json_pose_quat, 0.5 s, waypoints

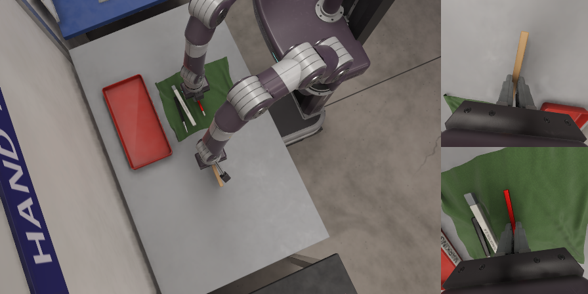R 418 7 23, 2 0 -100, -100 -3 -2, 8. L 460 272 73, -1 0 -100, 100 1 -1, 12. Base. Camera 514 528 1462, -7 -21 -98, -93 38 -1
{"right": {"position": [0.418, 0.007, 0.023], "rotation": [0.007, -0.716, 0.698, -0.004], "gripper": 0.008}, "left": {"position": [0.460, 0.272, 0.073], "rotation": [0.001, -0.704, -0.710, 0.003], "gripper": 0.012}, "base": [0.000, 0.000, 0.000]}

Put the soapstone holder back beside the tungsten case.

{"right": {"position": [0.409, -0.011, 0.031], "rotation": [0.003, -0.811, 0.584, -0.004], "gripper": 0.000}, "left": {"position": [0.460, 0.271, 0.073], "rotation": [0.002, -0.704, -0.710, 0.003], "gripper": 0.000}}
